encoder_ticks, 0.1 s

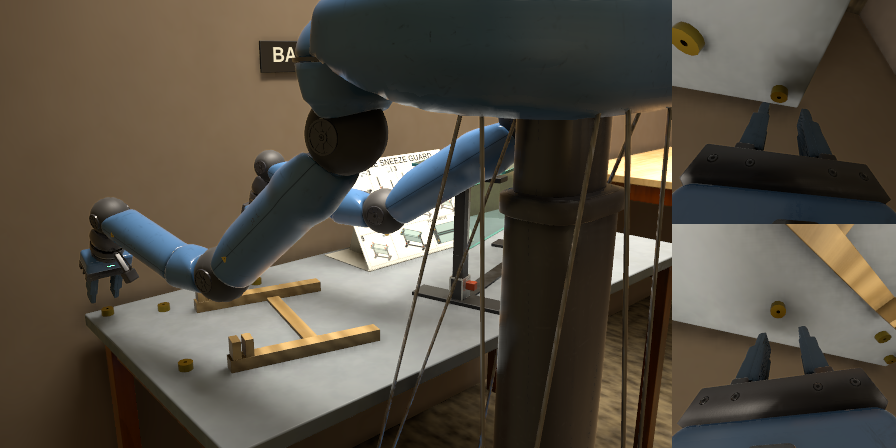R joints -18 48 62 3 -96 -11, 706 4 91, 23 13 -97, -50 87 0, 40. L joints 15 41 67 8 -79 -15, 748 366 60, 49 0 -87, 0 100 0, 39. Torso joints 500. Base. Camera -556 746 532, 76 -60 -25, -63 -78 -2
1839,2597,2756,2081,958,1923,40,2219,2509,2814,2134,1148,1882,39,500,0,0,2048

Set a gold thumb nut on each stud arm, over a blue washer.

1839,2597,2758,2081,958,1923,40,2219,2508,2816,2134,1147,1882,39,500,3,1,2046
